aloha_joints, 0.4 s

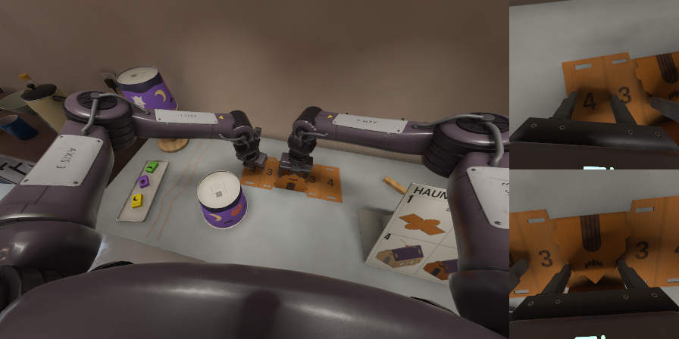R joints 90 22 -110 82 -69 0 -24, 528 -104 28, 5 0 -100, -10 -99 0, 85. L joints 89 22 -112 87 -54 -13 -47, 569 49 30, 32 -12 -94, -34 -94 0, 60. Torso joints 696. Base. Camera 130 6 616, 58 6 -82, 10 -99 0
[1.562, 0.388, -1.947, 1.512, -0.935, -0.235, -0.823, 0.55, 1.574, 0.393, -1.924, 1.439, -1.199, -0.004, -0.411, 0.77, 0.696, 0.000, 0.000, 0.000]

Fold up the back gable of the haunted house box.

[1.581, 0.577, -1.981, 1.571, -0.879, -0.201, -0.966, 0.55, 1.540, 0.173, -1.890, 1.267, -1.232, 0.013, -0.339, 0.75, 0.696, 0.000, 0.000, 0.000]
